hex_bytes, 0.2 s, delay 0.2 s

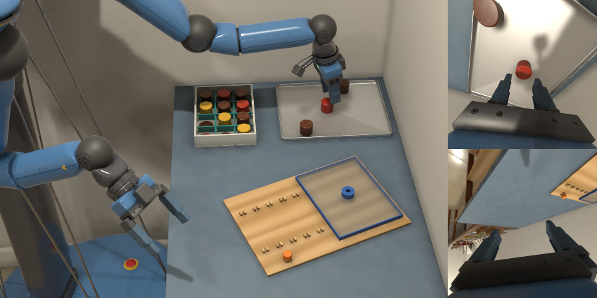R -163 1171 1023, 64 64 -42, 55 0 83, 94. L 245 1296 1628, 17 99 5, -28 0 96, 45. Base. Camera 1358, -3 68 74, 100 4 0

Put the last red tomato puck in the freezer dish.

8008008008008008000008137FF87A8008008008DF800800800
